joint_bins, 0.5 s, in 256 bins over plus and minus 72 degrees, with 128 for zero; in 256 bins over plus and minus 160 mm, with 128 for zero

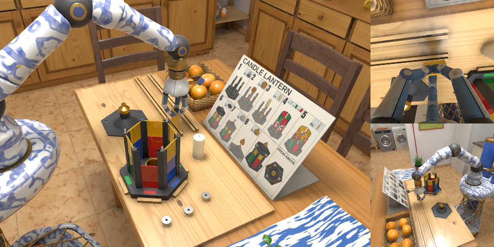R joints 18 48 -8 77 7 57 124, 574 -213 91, -2 2 -100, -88 -48 1, 0, tips 0 -6 145, 6 1 145, -8 6 145. Torso joints 498. Base. Camera -147 -806 763, 63 48 -61, 62 -78 3

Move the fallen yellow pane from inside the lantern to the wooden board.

130 130 131 129 126 123 131 28 128 128 128 128 128 128 128 128 128 128 128 128 128
